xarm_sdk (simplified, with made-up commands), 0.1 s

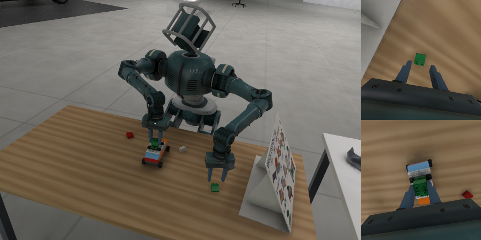R 514 61 119, -1 1 -100, 21 -98 -1, 31. L 551 373 63, 0 -1 -100, 46 -89 1, 47. Base. Camera 1407 548 828, -80 -33 -50, -42 90 7
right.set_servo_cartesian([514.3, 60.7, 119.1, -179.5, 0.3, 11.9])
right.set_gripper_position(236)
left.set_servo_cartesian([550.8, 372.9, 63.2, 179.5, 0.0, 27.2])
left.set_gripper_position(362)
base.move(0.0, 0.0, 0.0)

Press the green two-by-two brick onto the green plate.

right.set_servo_cartesian([516.1, 60.1, 116.1, -179.8, 0.3, 11.9])
right.set_gripper_position(10)
